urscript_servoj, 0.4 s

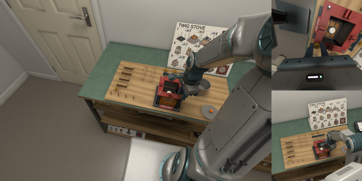R joints 14 11 16 133 -5 37 -102, 405 6 146, 0 0 -100, 95 31 0, 24. Torso joints 529. Camera -5 164 710, 57 11 -81, 19 -98 0
servoj([0.2368, 0.1867, 0.2755, 2.3159, -0.0875, 0.6495, -1.7873])
rq_move(200)
set_torso([0.529])

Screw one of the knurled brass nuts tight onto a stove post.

servoj([0.1066, 0.1770, 0.1334, 2.3222, -0.0407, 0.6384, -0.9055])
rq_move(255)
